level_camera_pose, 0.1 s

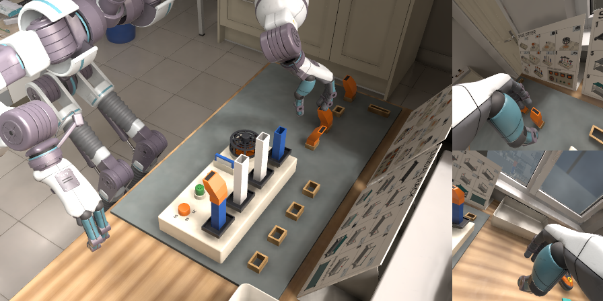R -279 841 665, -1 100 0, 67 0 -75, 45, tips 22 26 153, 30 90 155, 6 91 155. L 253 870 1129, -1 100 -1, -88 -1 -48, 55, tips 22 -20 153, 34 -96 155, 9 -95 154. Base. Camera 1077, 1 68 73, 100 -1 0
R430710416499600500567500425045t500500500i500500500m500500500 L563717532499600499412499452055t500500500i500500500m500500500 B500500500

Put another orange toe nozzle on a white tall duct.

L567722537500600500422500438055t500501500i500499500m500501500
